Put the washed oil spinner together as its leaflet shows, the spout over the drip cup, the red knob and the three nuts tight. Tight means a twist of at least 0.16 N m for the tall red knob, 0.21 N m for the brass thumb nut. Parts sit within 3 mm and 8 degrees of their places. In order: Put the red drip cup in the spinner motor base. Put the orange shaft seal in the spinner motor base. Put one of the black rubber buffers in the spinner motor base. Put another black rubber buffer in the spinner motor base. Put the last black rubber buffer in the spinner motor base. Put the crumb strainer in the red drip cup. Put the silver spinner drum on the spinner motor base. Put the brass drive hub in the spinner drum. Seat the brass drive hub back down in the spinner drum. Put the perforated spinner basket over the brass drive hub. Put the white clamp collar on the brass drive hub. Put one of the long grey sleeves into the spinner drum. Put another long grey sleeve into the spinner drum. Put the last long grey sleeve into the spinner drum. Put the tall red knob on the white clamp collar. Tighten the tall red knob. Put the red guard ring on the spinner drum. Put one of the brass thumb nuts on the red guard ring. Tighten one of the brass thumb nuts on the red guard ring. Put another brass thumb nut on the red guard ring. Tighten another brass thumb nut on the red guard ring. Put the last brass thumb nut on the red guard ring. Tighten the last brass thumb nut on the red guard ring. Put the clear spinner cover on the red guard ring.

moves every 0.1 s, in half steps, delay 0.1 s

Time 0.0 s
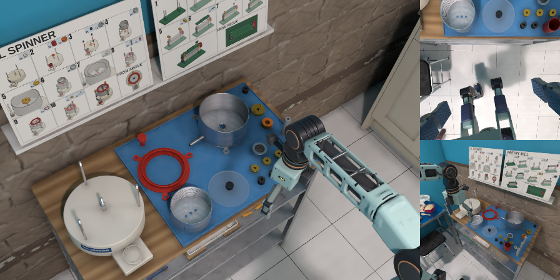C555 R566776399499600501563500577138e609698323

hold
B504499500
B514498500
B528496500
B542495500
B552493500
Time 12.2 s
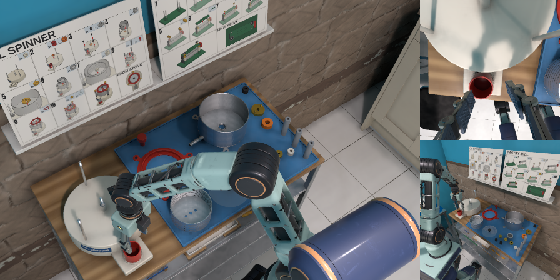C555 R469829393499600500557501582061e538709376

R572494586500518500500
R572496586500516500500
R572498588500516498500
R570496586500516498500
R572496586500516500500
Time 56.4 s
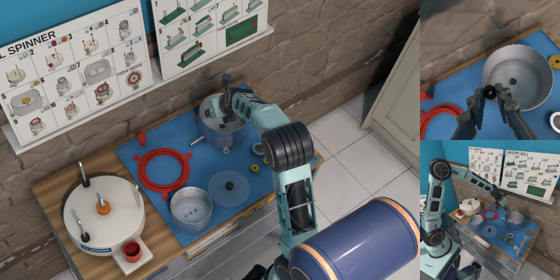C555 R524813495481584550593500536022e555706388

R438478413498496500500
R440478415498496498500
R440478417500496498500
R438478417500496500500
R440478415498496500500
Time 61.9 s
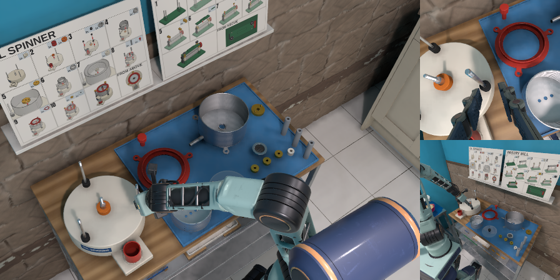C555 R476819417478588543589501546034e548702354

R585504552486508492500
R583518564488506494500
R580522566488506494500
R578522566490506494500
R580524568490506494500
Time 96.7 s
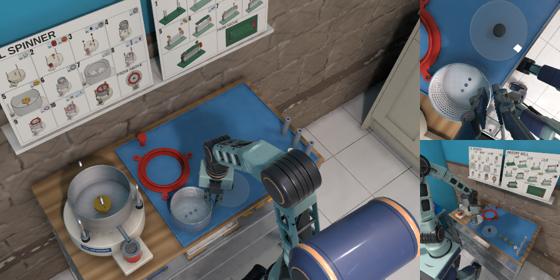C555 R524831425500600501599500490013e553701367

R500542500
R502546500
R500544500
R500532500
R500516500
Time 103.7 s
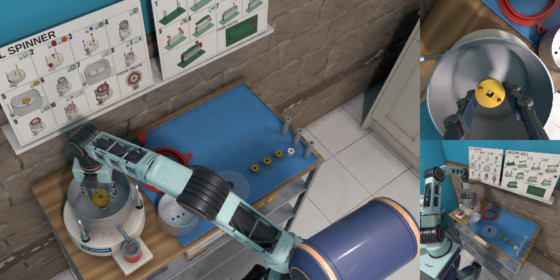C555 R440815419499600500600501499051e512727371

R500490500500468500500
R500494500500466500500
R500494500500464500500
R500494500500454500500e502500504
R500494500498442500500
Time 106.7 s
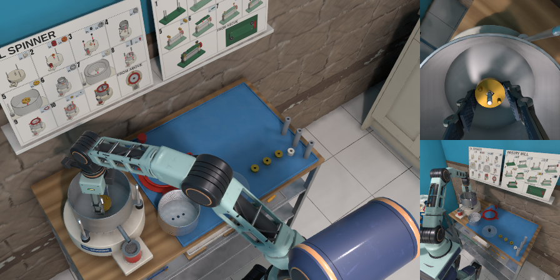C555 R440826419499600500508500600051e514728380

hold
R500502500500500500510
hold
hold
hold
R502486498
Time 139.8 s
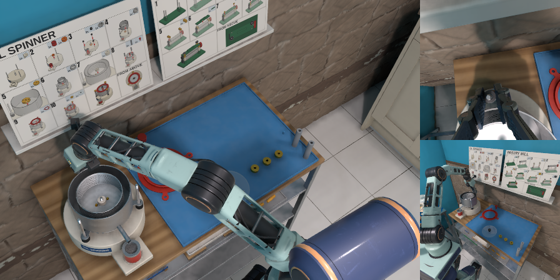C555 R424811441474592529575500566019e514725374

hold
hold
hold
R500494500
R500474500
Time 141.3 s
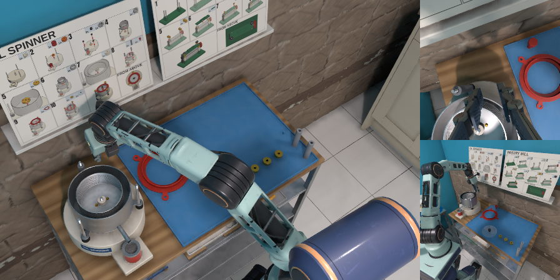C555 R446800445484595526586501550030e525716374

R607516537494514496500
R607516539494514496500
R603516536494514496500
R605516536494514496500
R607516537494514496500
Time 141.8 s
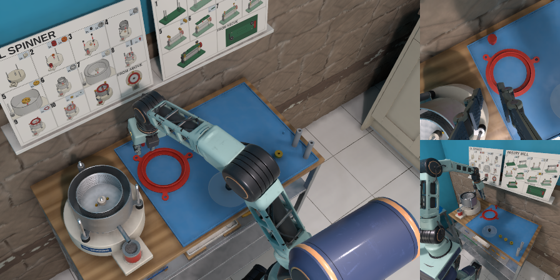C555 R474804455489597523592501539030e536710375

R607516537494514496500
R605516536494514496507
R603514536494514498500
R607516539494514498500
R603516536494514498500
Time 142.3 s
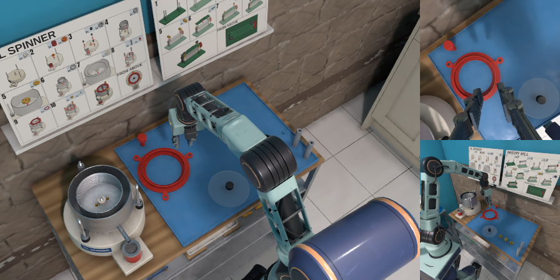C555 R504809464494598519597501526030e545707379

R603516536494514498500
R605516536494514498500
R607516539494514498500
R607516539494514498500
R605516536494514498500
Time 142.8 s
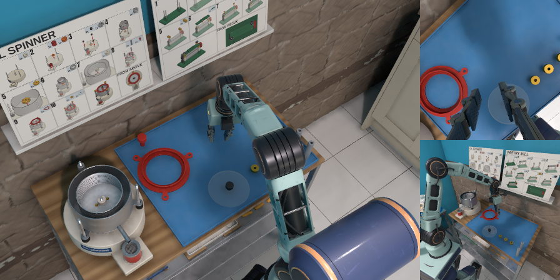C555 R532813474497599514599501514037e550707386

R607516537494514498500
R605516536496514500500
R603516536496512500500
R605516536494512498500
R605516538494514498500e517528554
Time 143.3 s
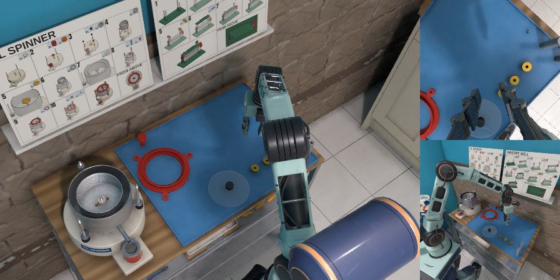C555 R561817483499600509600501501037e555711398

R603516536496514500500e521532555
R607516537496514500500
R603516534494514500500
R595514534496512500500
R579512528498510500500
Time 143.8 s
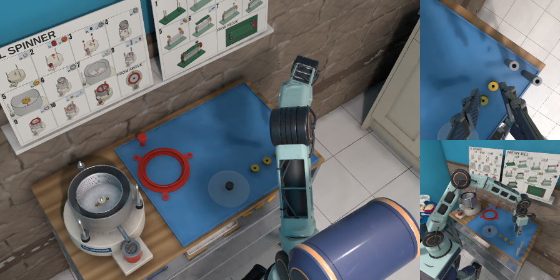C555 R590822493500600503599501488037e563721414

R554508519498508500500
R530506511
R512502504
hold
hold
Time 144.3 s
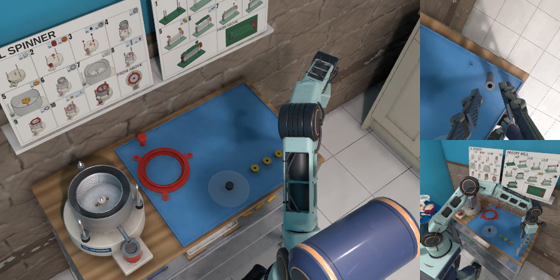C555 R603824497499600500599501483037e569727421

hold
R500520500
R500540502
R500552502
R500550500
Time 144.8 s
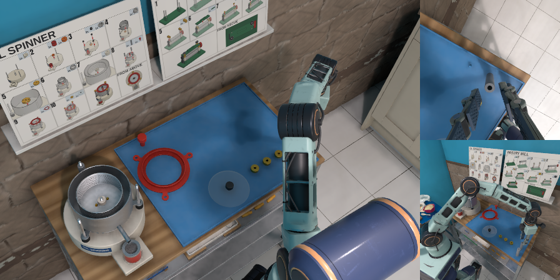C555 R603828497499600501599501483037e569728422

R500542498
R500528500
R500514500
R500504500
hold
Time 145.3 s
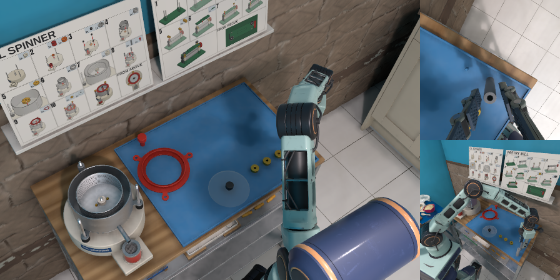C555 R603837497499600501598501483037e569731425

R500500500500500500463
hold
hold
hold
hold
hold
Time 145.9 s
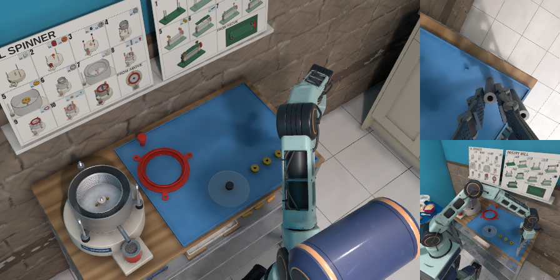C555 R603837497499600501598501483020e569731425

R496490498
R488474494
R468462479500502500500
R437460462
R419462448500504500500
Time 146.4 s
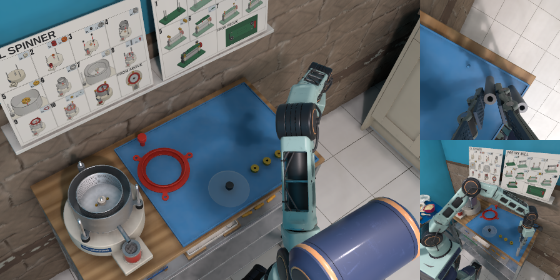C555 R600833496500600501598500482020e567727421

R411466444
R409468442498504500500
R409468442
R411468442498502500500e467466437
R409468442498504500500
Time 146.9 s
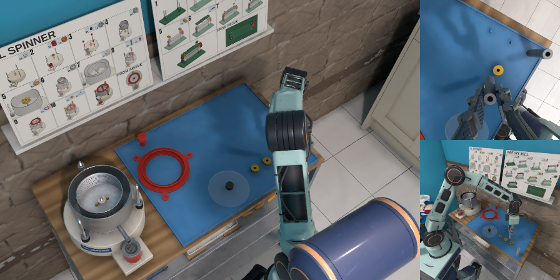C555 R577824481500600502598501479020e557715404

R407468442
R409468444498504500500
R411468444
R411468444498504502500
R411468444
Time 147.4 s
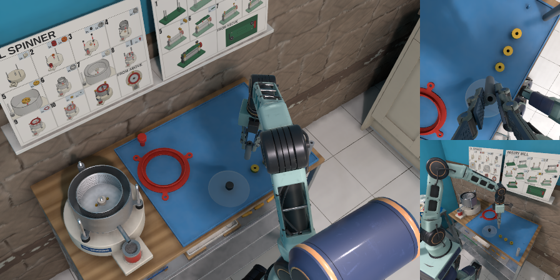C555 R552815466500600501597500476020e553706386

R409470442498502502500
R409470442498504500500
R411468442
R409468444500502500500
R409468444500502502500
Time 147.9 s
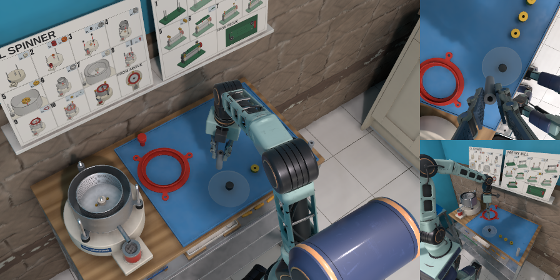C555 R527807451500600501596500473020e554702374

R409468444500504502500
R411468442498504500500
R409468442498504500500
R409470442
R411470444500502502500
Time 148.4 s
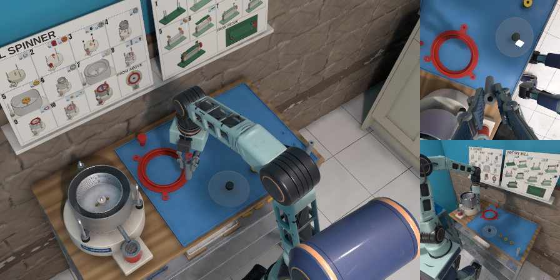C555 R502798435500600501595500470020e552702368

R409470444500504502500
R409468442
R409468442498504500500
R411470444
R409470444500502502500
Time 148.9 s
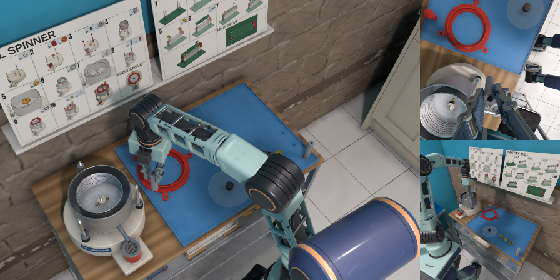C555 R477789420500600500594500467020e544704365

R409470442500504502500
R411468442
R411470444500504500500e440532487
R409470444e434540488
R409474446500504502500e432546494
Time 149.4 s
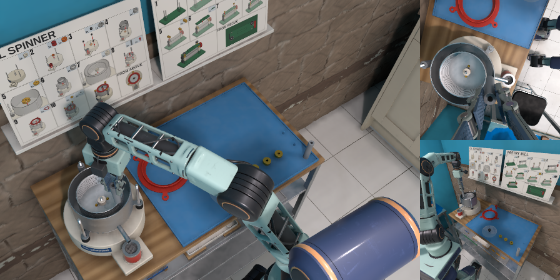C555 R453780405500600500593500464020e530711363

R411480450500504502500
R423494462498506502500
R444510481498506502500
R470516497498504502500
R488508504500502502500
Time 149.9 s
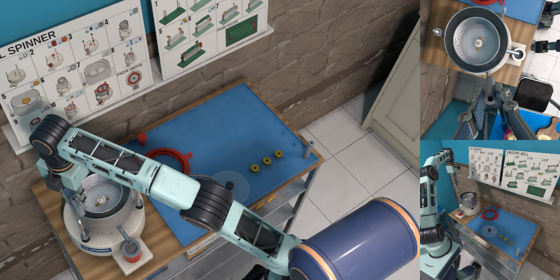C555 R432777394500600500592500460020e512725363

hold
hold
hold
R502516500496500502500
R502532500494500504500
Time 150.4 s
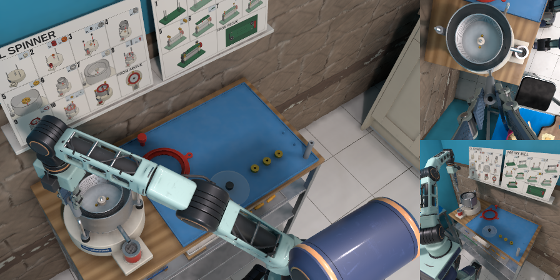C555 R430778394499600500591501459020e511726364

R500532502496500504500
R500520500
R500516500
R500518500
R500532502
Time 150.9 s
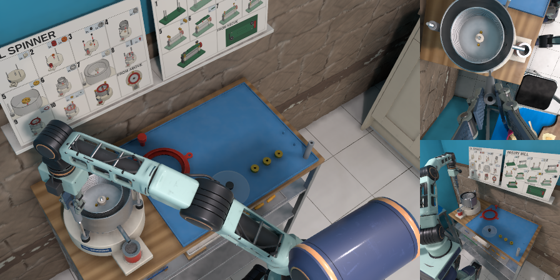C555 R430785394497600497591502459020e513724363

R500546502
R500554502
R500568500
R496580500
R500556498
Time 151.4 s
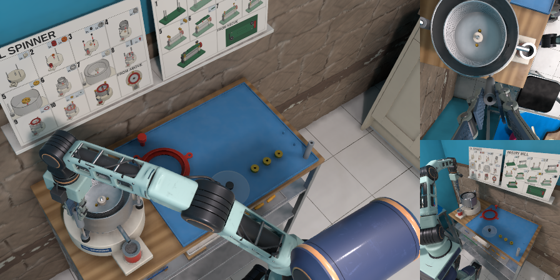C555 R430797395497600497591502459020e513724362

R500550500
R500554500
R500540500
R500524500
R500510502
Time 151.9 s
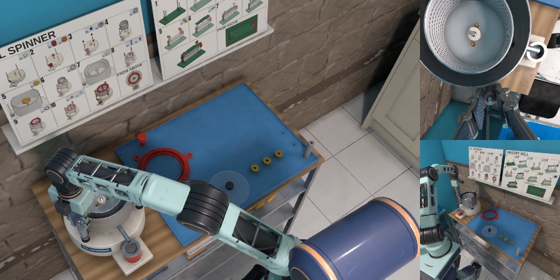C555 R430811394497600497591502459020e511726362

hold
hold
R500500502500500500510
hold
hold
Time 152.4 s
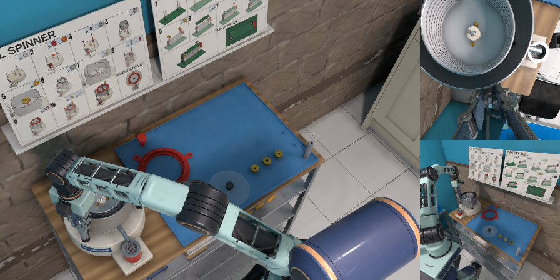C555 R430812395497600497591502459023e511726362

R500500498
R500496498
R500474498
R500452498
R504444496500498500500
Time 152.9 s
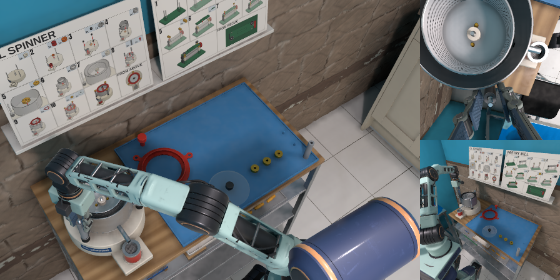C555 R430810394497600497591502459030e512725362

R506452494
R512458492500494500500
R524460497500492500500
R552466511500490498500
R579476530500490498500
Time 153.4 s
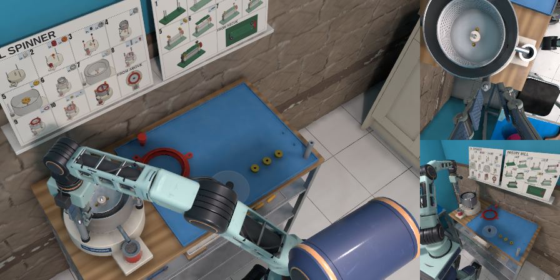C555 R433797393496600497593502463030e516721361

R593492542500492500500
R597506548500492500500
R597516552500492498500
R597518552500492498500
R595516552500494498500
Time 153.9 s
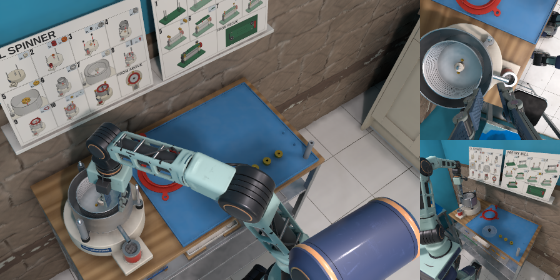C555 R457796404497600497595503470030e534709363

R597516552502494498500
R597516552502492498500
R597516552500492498500
R595516552500494498500
R595518552500494498500
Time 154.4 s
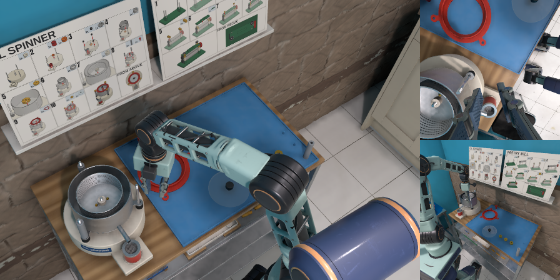C555 R484801418497600498597502477030e548702365

R597518552502492498500
R595516552502492498507
R597516552500494498500
R597518552500494498500
R599518554502494498500
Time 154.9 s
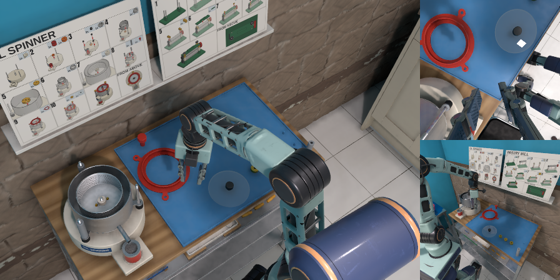C555 R510806431498600498599502483037e558700367

R595516552502494498500
R597516552500492498500
R597518554500492498500e496504520
R597518554502494498500e491506524
R597518552502494498500
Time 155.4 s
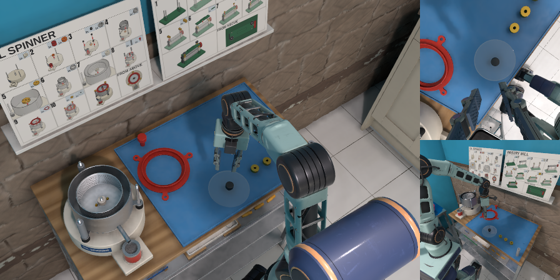C555 R536811445498600499599502490037e560700372

R599516552502494500500
R595516552502492500500
R597518552502492498500
R595518552500494498500
R597518554502494498500
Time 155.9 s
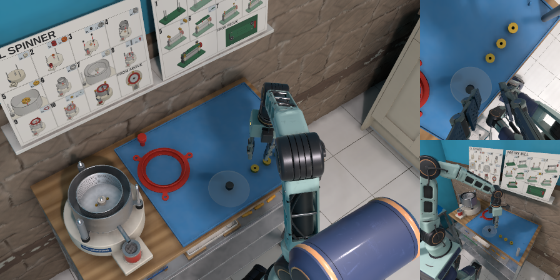C555 R563815459498600500600501497037e559703382

R597518552502492498500
R597516552502492500500
R597518552502494500500
R595518552502494498500
R593516552502494498500
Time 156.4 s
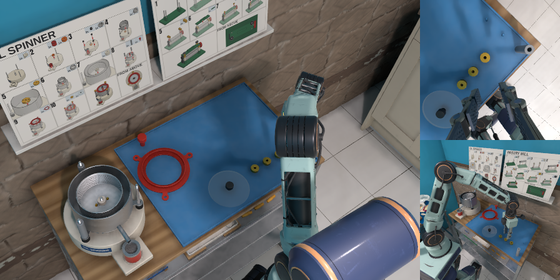C555 R590820473499600500600501503037e562711400

R587516546502494498500
R571514538502494500500
R547508527e515524530
R528504517
hold
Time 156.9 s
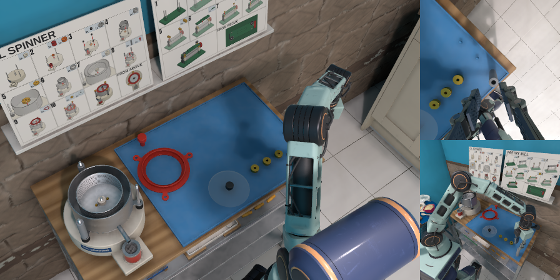C555 R611824484499600500600501508037e570720414

R502500500
hold
hold
R500520502
R500540502502498498500
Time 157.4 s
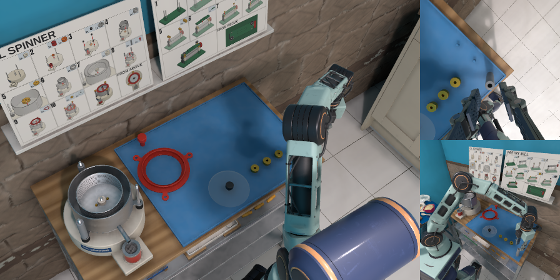C555 R612824484499600501600501508037e571720415

R500550500
R500550498
R502542500
R500530500
R500514500
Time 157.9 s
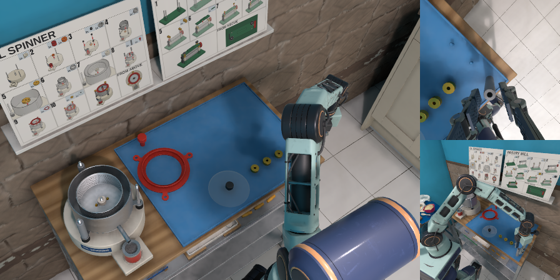C555 R612836485500600501600500509037e571724419

hold
hold
R500500500500500500463
hold
hold
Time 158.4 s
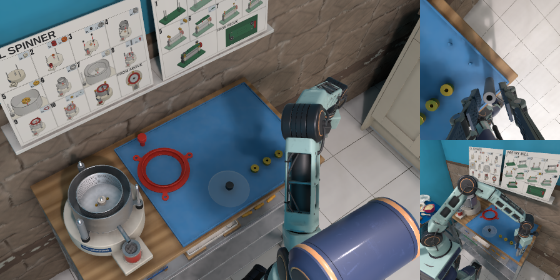C555 R612838485500600501600500509035e571725419

hold
hold
hold
R498496500
R492482498500498500500
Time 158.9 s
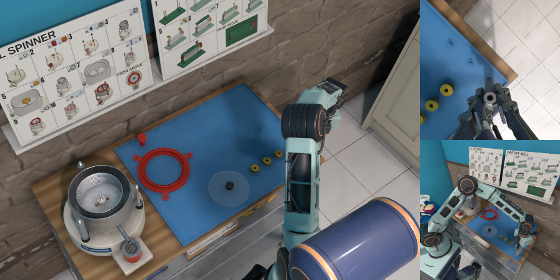C555 R612838485500600501600500509019e571725419

R480466492500494500500
R452460479500486502500
R423460468500476502500
R411462460498470500500
R407462458498468500500
